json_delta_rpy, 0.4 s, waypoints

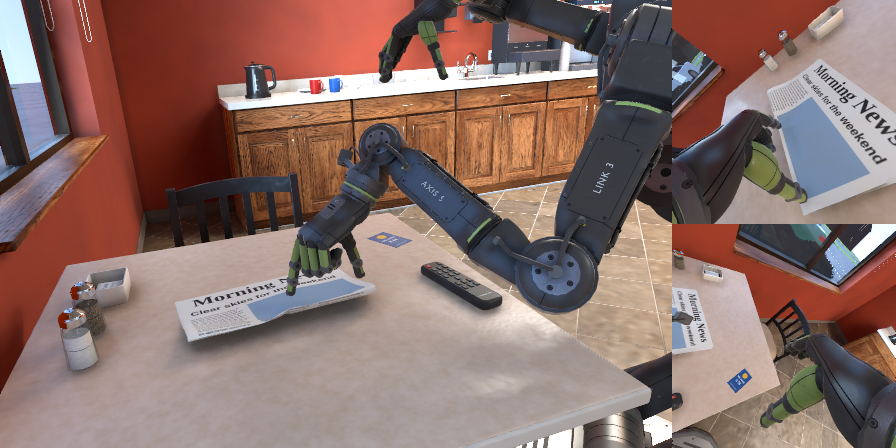R 424 56 346, 0 0 -100, 100 0 0, 96, tips 15 -12 123, 21 106 124, 4 106 125, -13 107 122, -28 104 102. L 457 389 58, 0 0 -100, -62 -79 0, 72, tips 15 12 123, 16 -106 124, 6 -44 74, -10 -40 66, -21 -39 60. Camera 108 993 393, 45 -83 -33, -89 -45 -6

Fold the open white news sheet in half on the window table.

{"right": {"position": {"x": 0.0, "y": 0.0, "z": -0.1}, "rotation": {"roll": 0.1, "pitch": 0.0, "yaw": 0.0}}, "left": {"position": {"x": -1.6, "y": 0.6, "z": -7.7}, "grip": 0.74, "thumb": {"thumb_x": 0.0, "thumb_y": 0.1, "thumb_z": 0.0}, "index": {"index_x": 0.0, "index_y": -0.2, "index_z": -0.1}, "middle": {"middle_x": 0.0, "middle_y": 0.0, "middle_z": -0.1}, "ring": {"ring_x": -0.1, "ring_y": 0.0, "ring_z": 0.8}, "little": {"little_x": -0.5, "little_y": 0.0, "little_z": 0.3}}}
